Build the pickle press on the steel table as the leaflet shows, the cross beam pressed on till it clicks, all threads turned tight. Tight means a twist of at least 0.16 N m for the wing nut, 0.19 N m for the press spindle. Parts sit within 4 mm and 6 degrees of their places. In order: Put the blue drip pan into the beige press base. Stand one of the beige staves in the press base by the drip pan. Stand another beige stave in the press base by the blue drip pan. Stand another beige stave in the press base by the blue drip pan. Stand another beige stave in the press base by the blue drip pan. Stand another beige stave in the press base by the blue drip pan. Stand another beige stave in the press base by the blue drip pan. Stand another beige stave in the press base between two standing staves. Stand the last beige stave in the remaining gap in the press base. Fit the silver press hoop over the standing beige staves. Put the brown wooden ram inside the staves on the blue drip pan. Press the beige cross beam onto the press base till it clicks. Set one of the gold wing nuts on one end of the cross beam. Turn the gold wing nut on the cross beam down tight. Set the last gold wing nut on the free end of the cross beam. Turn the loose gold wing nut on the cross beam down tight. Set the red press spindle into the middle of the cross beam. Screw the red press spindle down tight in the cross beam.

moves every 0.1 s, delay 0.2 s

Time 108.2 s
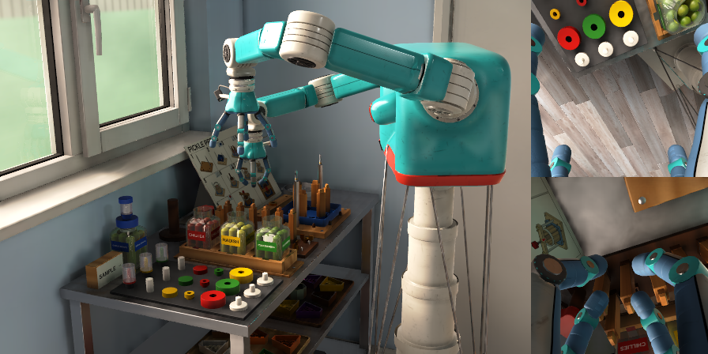C516 R480645748500600500493500400030t500478623i522500623m500522623r478500623e537586787 L483594654501600500505500600126t500573623i573500623m500427623r427500623e517528591

R464503467500519501500
R475506477500513501500
R486508488500507501500
R495505496
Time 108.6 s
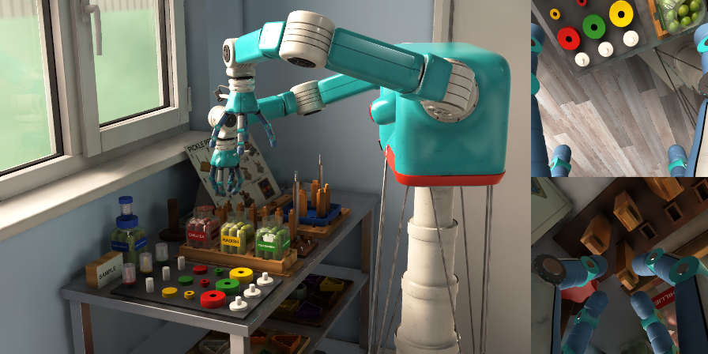C516 R463647732500600500463500407030t500478623i522500623m500522623r478500623e526585765 L483594654501600500505500600126t500573623i573500623m500427623r427500623e517528591

R499501499500501500500
R501499501
hold
hold
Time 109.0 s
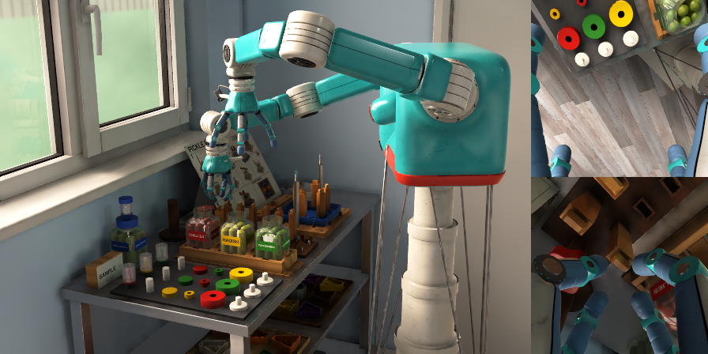C516 R460649730500600500459500409030t500478623i522500623m500522623r478500623e525586761 L483594654501600500505500600126t500573623i573500623m500427623r427500623e517528591

R501505500500500501500
R501513500
R502517500
R502517500
